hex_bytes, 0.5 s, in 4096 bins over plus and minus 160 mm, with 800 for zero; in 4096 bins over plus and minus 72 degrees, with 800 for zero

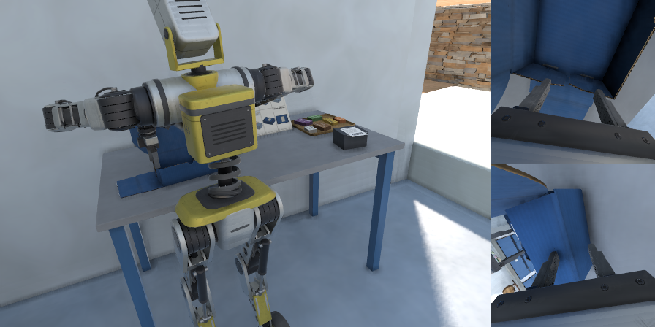R -166 488 1257, -56 78 -28, 70 63 35, 52. L -417 489 1129, 0 100 0, 49 0 -87, 76. Base. Camera 575, -3 42 91, 100 8 0

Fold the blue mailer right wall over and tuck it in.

7F975D8DF7008757FAA258008008008008008004DE800800800
